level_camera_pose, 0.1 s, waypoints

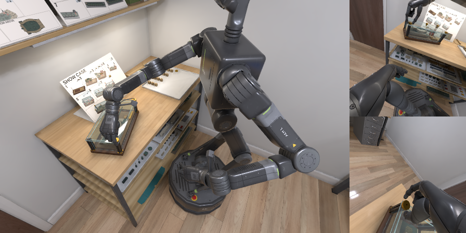R -282 677 529, -3 100 -4, -11 -4 -99, 15, tips 5 26 124, 24 68 125, 7 44 71, -10 42 63, -21 40 57. L 90 750 437, 14 66 74, 98 -21 1, 96, tips 15 12 123, 21 -106 124, 4 -106 125, -13 -107 122, -28 -104 102. Base. Camera 804, 0 70 71, 100 -1 0
R430669382497600496489496401015t500500500i500500500m500500500r500500500l500500500 L522688359514566574598479501096t500500500i500500500m500500500r500500500l500500500 B500500500

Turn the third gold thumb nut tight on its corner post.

R430669382497600495489495401000t498514499i503486498r500500499l500500499 L522688359513566574598479501096
